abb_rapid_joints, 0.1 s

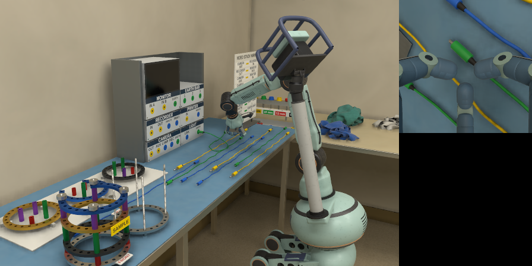R joints 0 -4 109 -39 67 -73, 407 -149 37, -1 -59 -81, -2 81 -59, 20, tips 0 -18 132, 15 9 133, -16 9 133. Torso joints 34. Base. Camera -363 1648 606, 47 -84 -28, -87 -49 0
MoveAbsJ [0.3,-3.6,108.5,-39.5,67.4,-73.2], vmax, fine, tool0;
g_MoveTo 19.7;
Set_thumb [0.0,-17.8,132.3];
Set_index [15.5,8.9,132.7];
Set_middle [-15.7,8.6,133.0];
Set_torso [33.6];
Set_base [0.0,0.0,0.0];

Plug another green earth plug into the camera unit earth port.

MoveAbsJ [1.0,-3.4,108.7,-39.4,66.7,-73.4], vmax, fine, tool0;
g_MoveTo 19.8;
Set_thumb [0.0,-17.7,132.3];
Set_index [15.7,9.0,132.8];
Set_middle [-16.2,9.3,132.2];
Set_base [-0.1,0.0,0.0];
